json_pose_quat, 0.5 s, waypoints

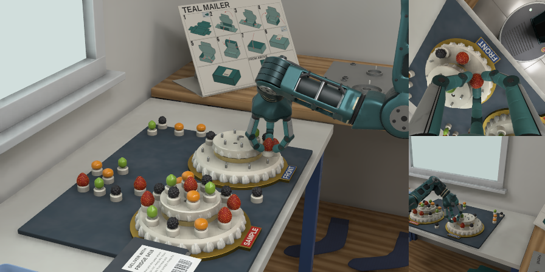R 386 -39 100, 13 -20 -97, -48 84 -24, 22, tips 0 -18 152, 16 9 152, -18 11 152. Base. Camera -253 1100 684, 54 -74 -40, -81 -59 1
{"arm": {"position": [0.386, -0.039, 0.100], "rotation": [0.035, -0.257, 0.959, -0.115], "gripper": 0.022, "thumb": [0.000, -0.018, 0.152], "index": [0.016, 0.009, 0.152], "middle": [-0.018, 0.011, 0.152]}, "base": [0.000, 0.000, 0.000]}

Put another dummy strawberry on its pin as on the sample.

{"arm": {"position": [0.386, -0.039, 0.093], "rotation": [0.035, -0.257, 0.959, -0.116], "gripper": 0.007, "thumb": [0.000, -0.010, 0.148], "index": [0.004, 0.003, 0.146], "middle": [-0.006, 0.004, 0.147]}}
